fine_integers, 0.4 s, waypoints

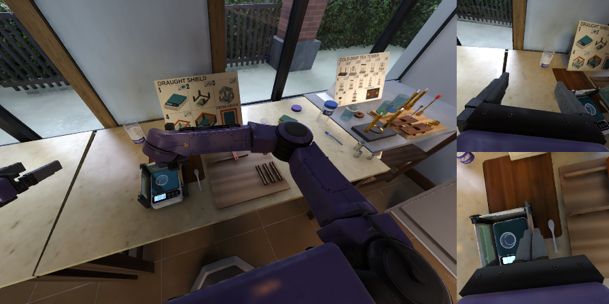R 517 69 124, 42 1 -91, 3 -100 0, 6. L 523 442 230, 88 -19 -42, -21 -98 1, 94. Base. Head -16 49. Camera 125 -21 591, 63 -18 -75, -28 -96 0
51663,6868,12381,-30599,-445,-6821,603,52333,44151,23032,25404,-2685,16160,9400,0,0,0,-2793,8548

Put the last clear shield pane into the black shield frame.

51674,6885,10630,-30597,-445,-6827,0,52333,44140,23034,25404,-2684,16159,9400,1,1,0,-2766,8529
